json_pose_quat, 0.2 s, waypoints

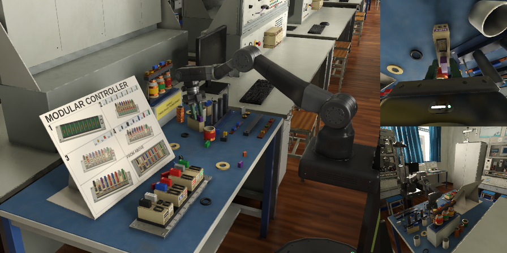R 736 -125 74, -26 13 -96, -44 -90 0, 29. Base. Camera -96 1613 886, 41 -81 -41, -89 -45 -1
{"arm": {"position": [0.736, -0.125, 0.074], "rotation": [0.033, -0.963, 0.224, 0.144], "gripper": 0.029}, "base": [0.000, 0.000, 0.000]}

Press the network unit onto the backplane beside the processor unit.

{"arm": {"position": [0.736, -0.125, 0.072], "rotation": [0.034, -0.963, 0.224, 0.143], "gripper": 0.000}}
